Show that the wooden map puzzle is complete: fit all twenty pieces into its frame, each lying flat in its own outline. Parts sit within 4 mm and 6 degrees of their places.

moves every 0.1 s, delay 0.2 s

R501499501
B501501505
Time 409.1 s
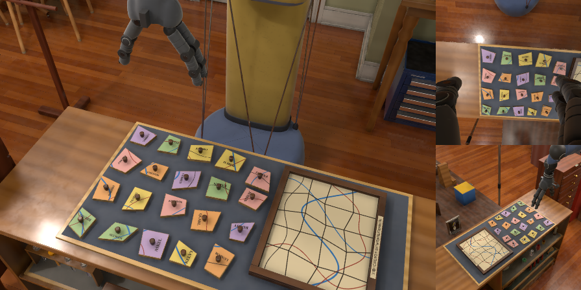C547 R472640439500600500594500467152t500408677i515590678m485590678e390534505

B504503518
B508505535
B511508550
B514510561
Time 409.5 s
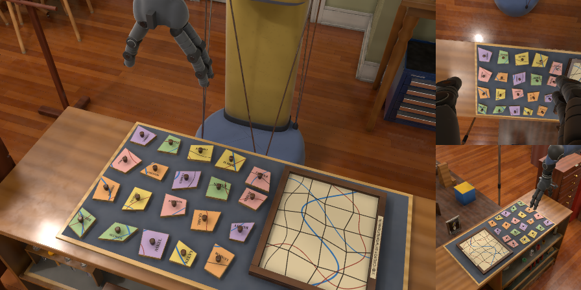C547 R478639436500600500596500470152t500408677i515590678m485590678e392534501

B515511567
B515511568
B514510562
B512508552
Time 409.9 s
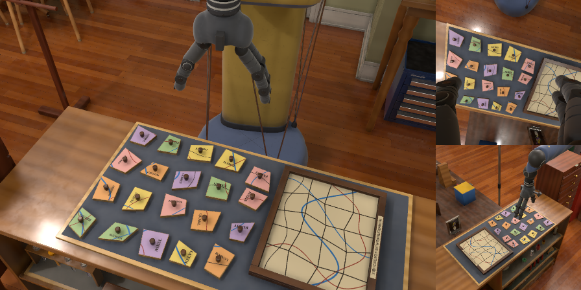C547 R510640419500600500599500488152t500408677i515590678m485590678e413534471

R500498502 B508506538
B504504521
hold
hold
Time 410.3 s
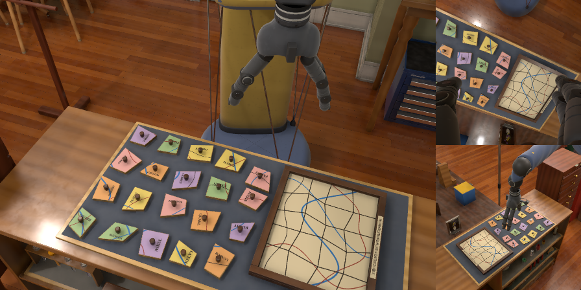C547 R536640412500600500600500501152t500408677i515590678m485590678e435534448

hold
hold
hold
hold
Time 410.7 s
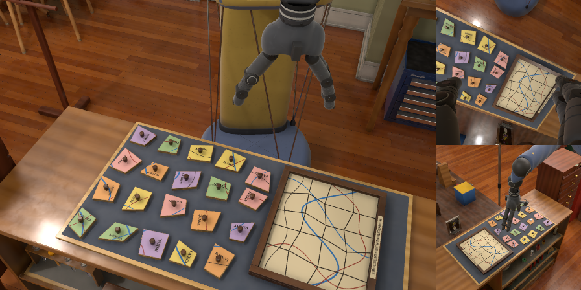C547 R537639413500600500600500502152t500408677i515590678m485590678e437534447

hold
hold
R497499499t500506500i500494500m500494500e497498502
R491499495500501500500t500512500i500488500m500488500e495492506
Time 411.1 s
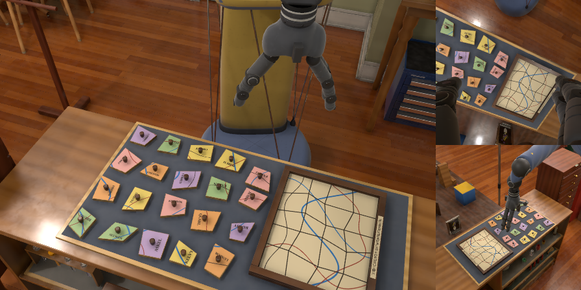C547 R537640412500600500600500502152t500408677i515590678m485590678e437534446

R482498489500502500500t500511500i500489500m500489500e492482512
R473499483500502500500t500510499i500490499m500490499e491473517
R462500476500502500500t500507499i500489499m500489499e488470520
R454502471500502500500t500506500i500489500m500489500e481484517
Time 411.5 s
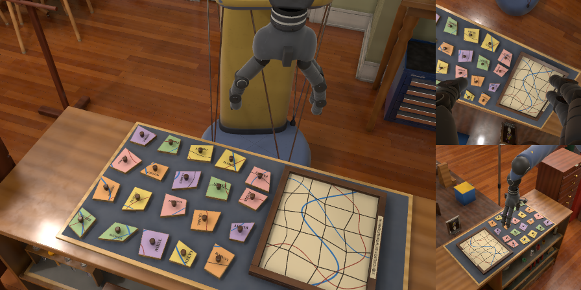C547 R531640409500600500600500500136t500420677i515579679m485579679e435530449

R449506468499503500500t500506500i500488500m500488500e475502512
R448511468499503500500t500507500i500487500m500487500e475513507
R449516468t500508500i500488500m500488500e478516504
R451520469499502501500t500508500i500488500m500488500e480520501
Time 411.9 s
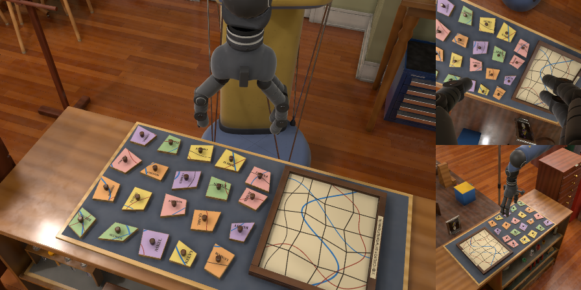C547 R512642396500600500600500497115t500428677i515565678m485565678e428522456

R454525471499503501500t500508500i500488500m500488500e480528498
R456529472499503501500t500509500i500488500m500488500e483529496
R457534474499503501500t500509500i500488500m500488500e487528495
R460539475499502501500t500510500i500488500m500488500e491527494
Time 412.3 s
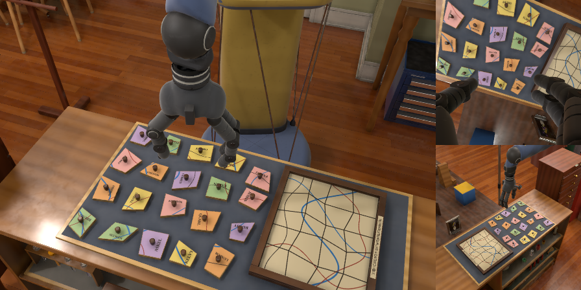C547 R491652383501600501600499493091t500437677i515551678m485551678e419530458

R465545478499502501500t500510500i500488500m500488500e494530492
R470548481499502500500t500511500i500488500m500488500e496531491
R475552485499503500500t500512500i500488500m500488500
R481553488t500512500i500488500m500488500
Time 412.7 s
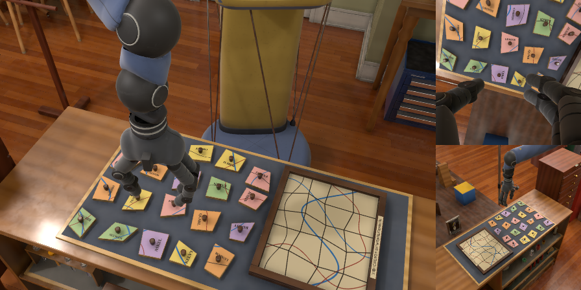C547 R474669373500600501599500490065t500449677i515537678m485537678e415541455

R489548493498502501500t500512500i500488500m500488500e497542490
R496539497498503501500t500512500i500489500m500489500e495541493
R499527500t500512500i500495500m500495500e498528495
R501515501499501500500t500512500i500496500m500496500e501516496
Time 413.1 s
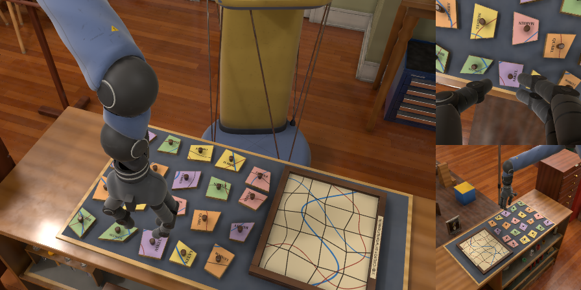C547 R466690368500600501599500486037t500463677i515523678m485523678e414555452

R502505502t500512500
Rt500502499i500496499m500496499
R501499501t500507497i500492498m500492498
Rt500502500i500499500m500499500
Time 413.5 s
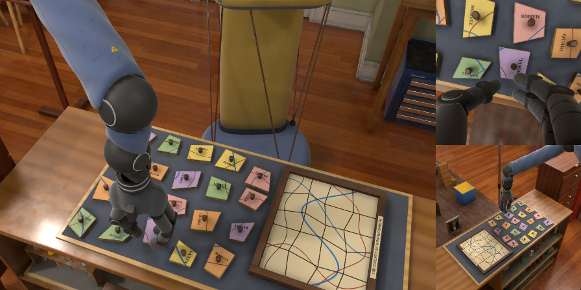C547 R466697368500600500599500485018t500478677i515518678m485518678e413562451

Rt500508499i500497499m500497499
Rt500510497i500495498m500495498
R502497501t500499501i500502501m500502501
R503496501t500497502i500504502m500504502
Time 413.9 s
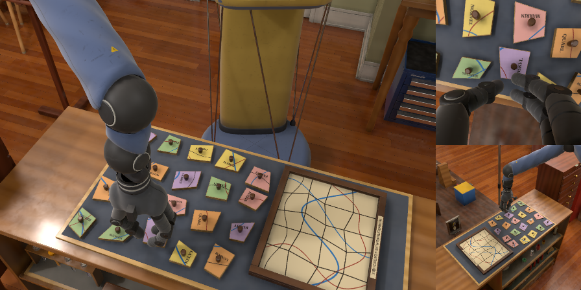C547 R466697368500600500599500485009t500482676i515514677m485514677e412563451

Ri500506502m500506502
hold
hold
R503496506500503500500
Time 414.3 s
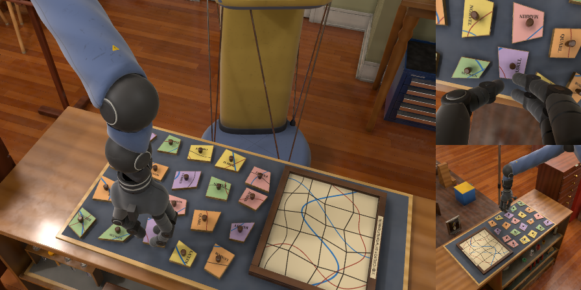C547 R466696368500600500599500485012t500482677i515516678m485516678e413562451

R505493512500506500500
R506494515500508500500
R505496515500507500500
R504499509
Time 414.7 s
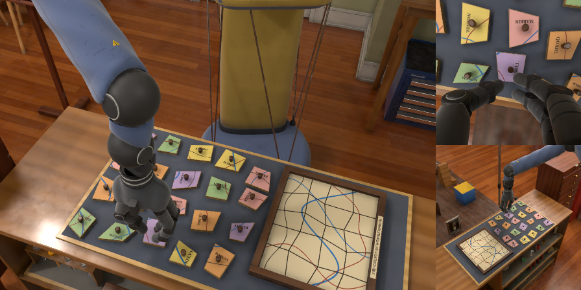C547 R467695371500600500598500479013t500481677i515517678m485517678e411562452

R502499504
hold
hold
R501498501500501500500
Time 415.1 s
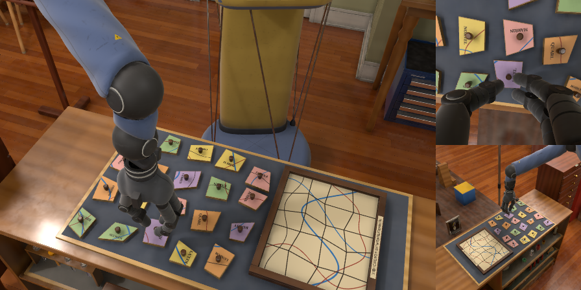C547 R468695374500600500597500475013t500481677i515517678m485517678e409562453

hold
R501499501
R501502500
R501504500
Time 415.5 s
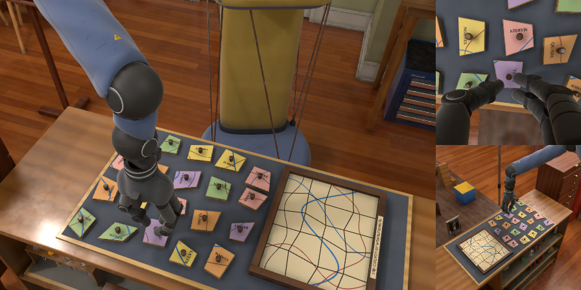C547 R468695374500600500597500474013t500481677i515517678m485517678e409563453

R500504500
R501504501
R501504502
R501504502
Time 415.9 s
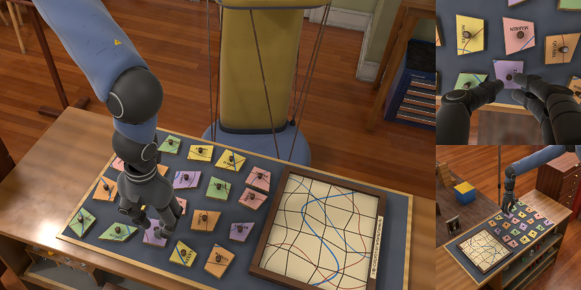C547 R468697373500600500597500474013t500481677i515517678m485517678e410564452

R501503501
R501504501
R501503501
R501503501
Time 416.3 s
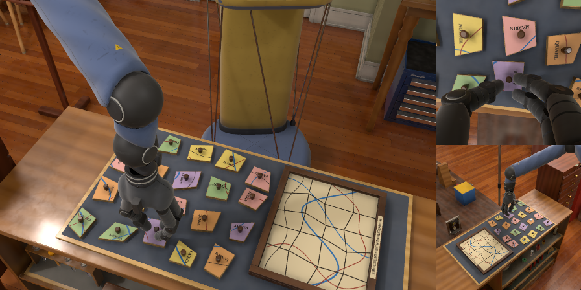C547 R468699373500600500597500474013t500481677i515517678m485517678e410565452

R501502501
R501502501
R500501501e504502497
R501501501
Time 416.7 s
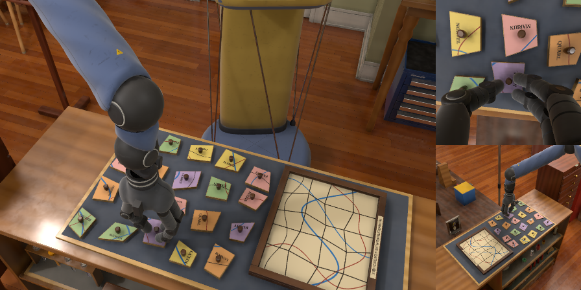C547 R468701373500600500597500474013t500481677i515517678m485517678e410566452

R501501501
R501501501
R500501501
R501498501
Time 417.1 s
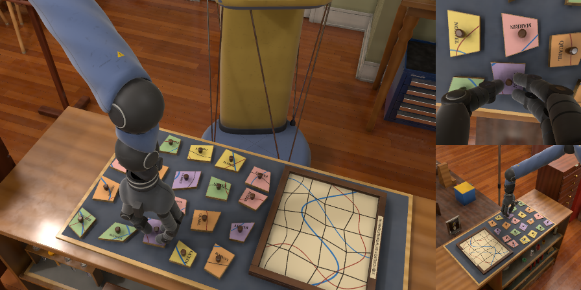C547 R468703373500600500597500474013t500481677i515517678m485517678e410566451

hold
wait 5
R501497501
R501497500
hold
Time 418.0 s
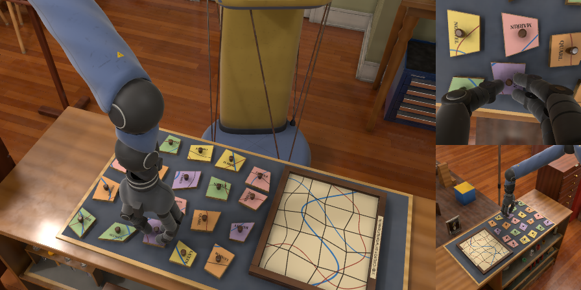C547 R468703373500600500597500474013t500482677i515517678m485517678e410567451

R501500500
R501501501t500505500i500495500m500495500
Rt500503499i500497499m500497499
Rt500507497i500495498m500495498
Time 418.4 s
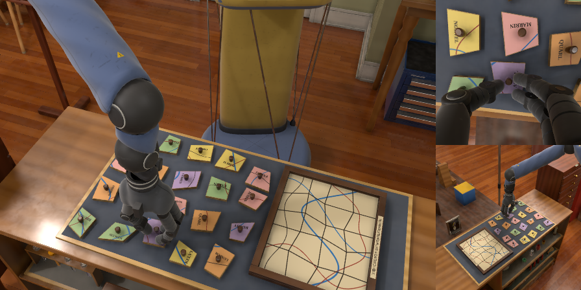C547 R468703373500600500597500474013t500482677i515517678m485517678e410567451

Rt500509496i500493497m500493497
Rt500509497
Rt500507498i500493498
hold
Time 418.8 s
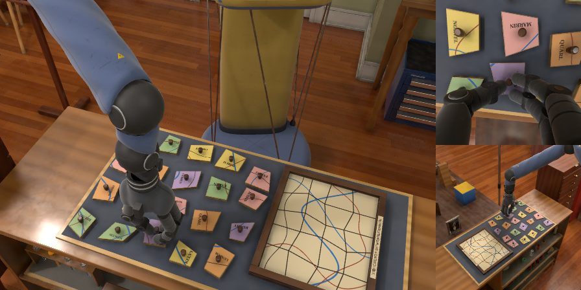C547 R468703373500600500597500474003t500487675i515514677m485511676e411567451

Ri500492498
Rm500499500
hold
Rt500505498
R501498501i500493498
R501496501t500504499i500494498m500501501
R501492501
R501487501t500503499
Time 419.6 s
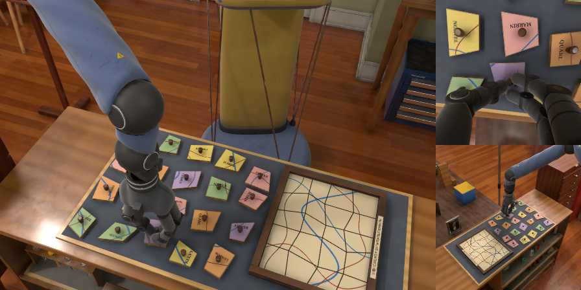C547 R468703373500600500597500474000t500488676i515514678m485507675e410567451

R505477502i500494498m500501500
R512471503500501500500t500502499i500495498
R531475506501502500500m500502500e515490492
R550484508501503500500i500496499m500502501e527494484
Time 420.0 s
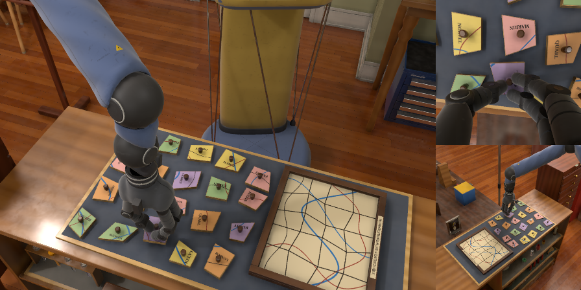C547 R469698373500600500597500474001t500487676i515514678m485508676e410564452

R564492510500503501500i500495498e533500480
R568497511500503501500e538503478
R570499512500503500500e540506478
R570499512500503499500m500499500e541507479
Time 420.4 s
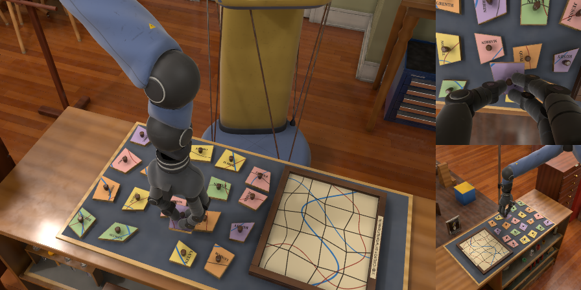C547 R487691376500600500595500470003t500487676i515514678m485510677e418561448

R570499512500503499500e543507480
R569498512500503500500e545507481
R570498512500503500500e548507482
R569499512500503500500e551509483
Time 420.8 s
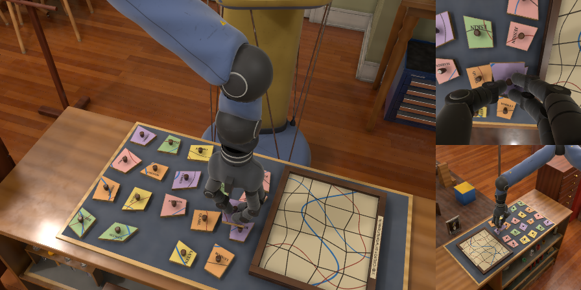C547 R516691380500600500594500466003t500487676i515514678m485510677e436562439

R570499512500503499500m500501500e552509485
R570499512500503499500e554509487
R570498511500503499500t500502499e556509489
R569498512500503500500e558511491
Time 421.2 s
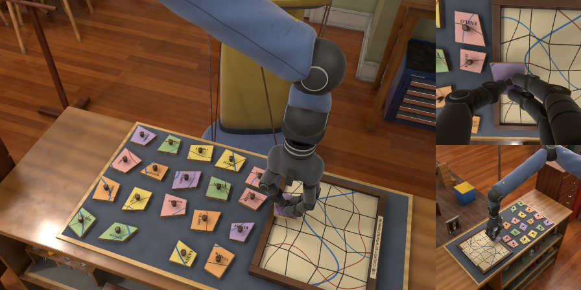C547 R545691384500600500592501462002t500487676i515514678m485510677e457564432

R566499512499503500500e556510494
R562501511499503499500t500503499m500499500e552511496
R551504509499503499500t500504499e544512498
R538508507500503499500e534513499
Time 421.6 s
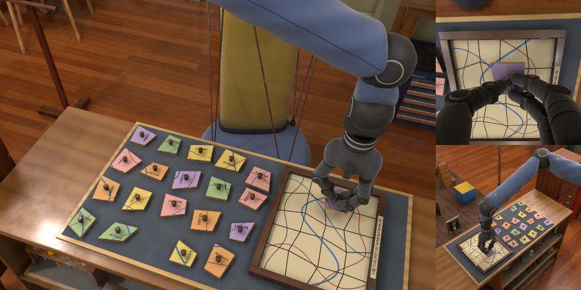C547 R574691389499600500591501458003t500486676i515514678m485510677e481567428

R521511504500503500500
R507510502
R501506501t500502499
R500501501499500499500i500496499m500501500
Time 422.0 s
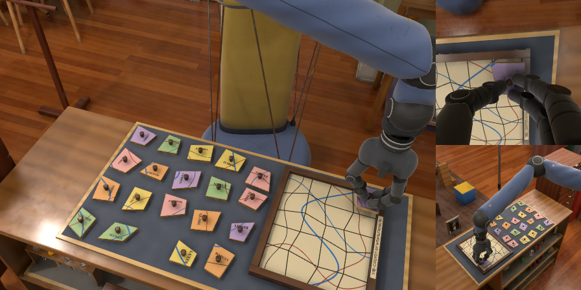C547 R590694391500600501589501454002t500487676i515514678m485510677e495571427

hold
Rt500502499
hold
hold
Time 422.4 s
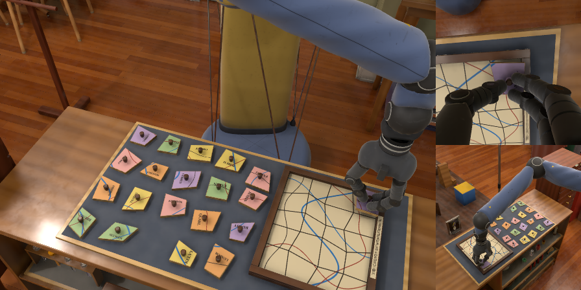C547 R590696391500600500588500453003t500487676i515514678m485510677e495572427

R500499501i500495498
R499499501
Rt500503499
Rm500499500
hold
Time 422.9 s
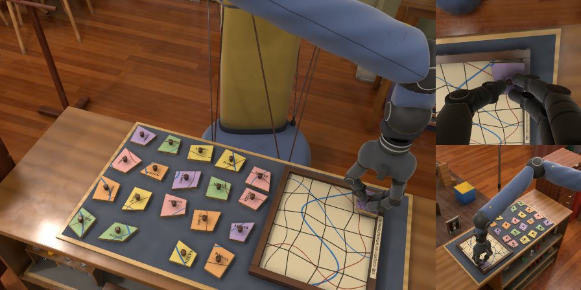C547 R590696391500600500588500453003t500486676i515514678m485510677e495572427

hold
R500500503500497500500
R500500504500494500500
R500500503500495501500
R500501501
